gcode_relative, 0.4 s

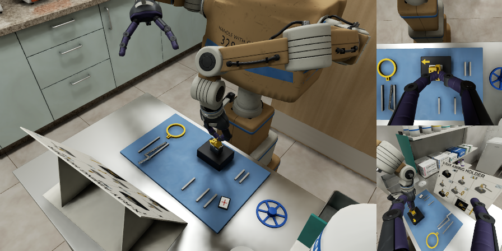R 413 -115 382, 57 66 -49, 72 -69 -10, 126, tips 0 -74 146, 0 74 147. L 344 100 129, -31 -2 -95, -3 100 -1, 0, tips 0 5 145, 0 -7 146. Base. Camera 864 452 768, -53 -49 -69, -68 74 0

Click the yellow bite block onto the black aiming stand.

T1 G91 G1 X-0.2 Y0.4 Z0.1
T2 G91 G1 X-3.3 Y2.6 Z-1.7 A-2.6 B-4.1 C-0.5 S0.0
